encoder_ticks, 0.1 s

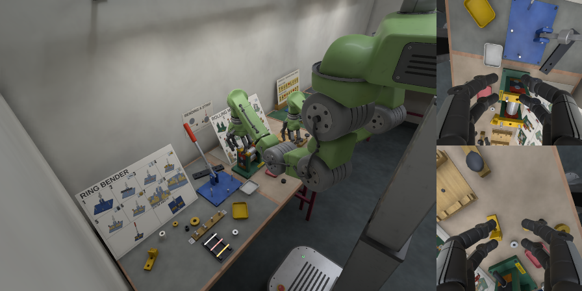R joints 15 -16 39 87 55 -142 -110, 421 -289 110, 0 0 -100, -87 49 0, 39, tips 18 -27 146, 18 27 146, -18 28 147, -18 -27 146. L joints -17 -2 56 64 108 164 -47, 496 59 218, -1 -3 -100, 99 16 -1, 35, tips 18 26 146, 18 -25 147, -18 -25 146, -18 25 146. Torso joints 829. Base. Camera -61 698 841, 61 -55 -58, -71 -71 -7
2218,1864,2492,3038,2676,434,791,39,18,-27,146,18,27,146,-18,28,147,-18,-27,146,1851,2022,2688,2780,3273,3916,1512,35,18,26,146,18,-25,147,-18,-25,146,-18,25,146,829,0,0,2048

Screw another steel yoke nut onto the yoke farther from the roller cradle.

2217,1865,2492,3037,2676,435,791,38,18,-28,146,18,28,146,-18,27,147,-18,-28,146,1870,1990,2682,2816,3253,3921,1555,35,18,26,146,18,-25,146,-18,-24,146,-18,24,146,829,0,0,2048
